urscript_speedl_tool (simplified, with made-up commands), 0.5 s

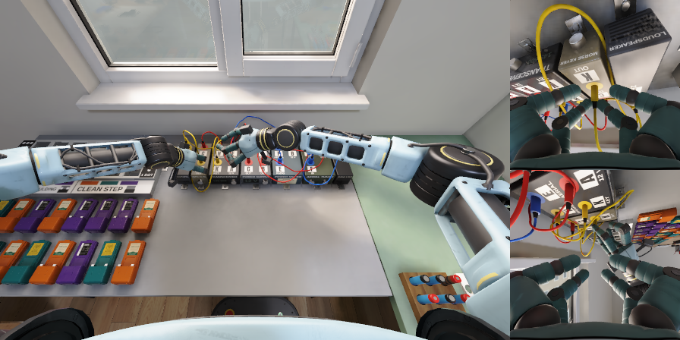R -91 448 428, -82 50 30, -34 0 -94, 33, tips 19 -24 109, 19 25 109, -19 17 131, -19 -17 131. L -209 550 451, 18 82 54, -94 -2 34, 32, tips 19 24 109, 19 -24 109, -19 -11 132, -19 10 131. Base. Head 0 53. Camera 635, 0 80 60, 100 0 0

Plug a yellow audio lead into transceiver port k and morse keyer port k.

right: speedl(in_tool([0.000, 0.000, 0.000, 0.00, 0.00, 0.00]), a=5)
right: rq_move(183)
right: set_thumb([0.000, 0.000, 0.000])
right: set_index([0.000, 0.000, 0.000])
right: set_middle([0.000, 0.000, 0.000])
right: set_ring([0.000, 0.000, 0.000])
left: speedl(in_tool([-0.001, -0.001, -0.001, 0.00, 0.00, 0.00]), a=5)
left: rq_move(182)
left: set_thumb([0.000, 0.000, 0.000])
left: set_index([0.000, 0.000, 0.000])
left: set_middle([0.000, -0.039, 0.007])
left: set_ring([0.000, 0.038, 0.006])
set_base([0.000, 0.000, 0.000])
set_head([0.00, 0.00])
